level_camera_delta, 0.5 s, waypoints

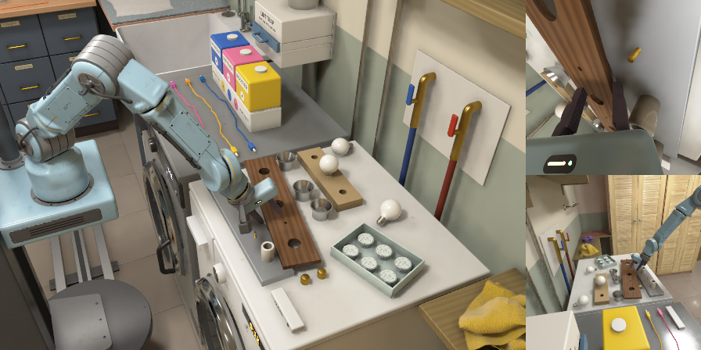R -5 844 916, 48 87 12, -84 50 -21, 40. Base. Camera 883, 0 61 79, 100 0 0

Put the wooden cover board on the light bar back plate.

R520502504500500501500 B500500500
